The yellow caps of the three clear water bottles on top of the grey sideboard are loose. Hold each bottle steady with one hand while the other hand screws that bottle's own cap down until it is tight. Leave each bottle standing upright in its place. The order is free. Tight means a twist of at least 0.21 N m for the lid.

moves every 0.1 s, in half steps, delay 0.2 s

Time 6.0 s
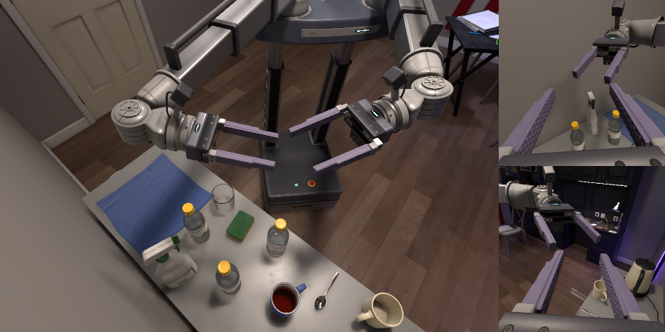C554 R507590320597516484484500401052e458578353 L518590320407516466465500594080e582578366

R503548502e500546500 L503548502e500546500
R502548501e498546499 L503548502e500546500
R502548501e498546499 L502550501e500546500
R502548501e500546500 L502548501e500546500
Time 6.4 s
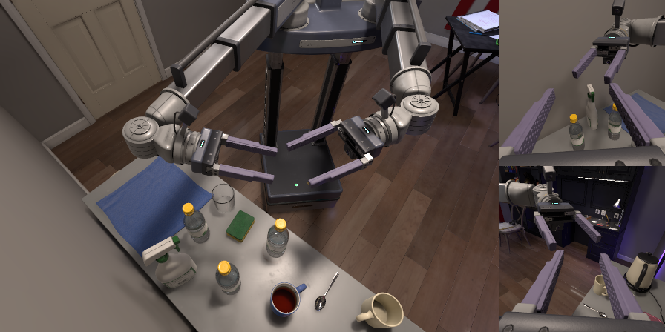C554 R507599320597516484484500401052e458588353 L518599320407517466465500594080e582588366

R502548501e500546500 L502548501e500546500
R502548504e500546500 L502548501e500546500
R502550504e500546500 L502550501e500546500
R502550501e500546500 L503550502e499546502
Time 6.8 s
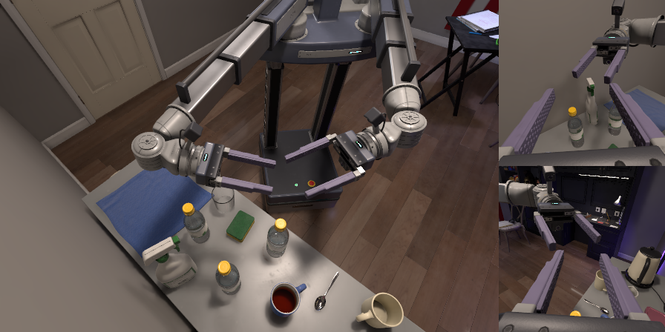C554 R507610320597516484484500401052e458598353 L518610320407517466465500594080e582598366

R502550501e500546497 L503550502e499546502
R502548501e501546498 L502548501e500546500
R503548502e500546500 L502548501e500546500
R502548501e500546500 L502548501e499546502
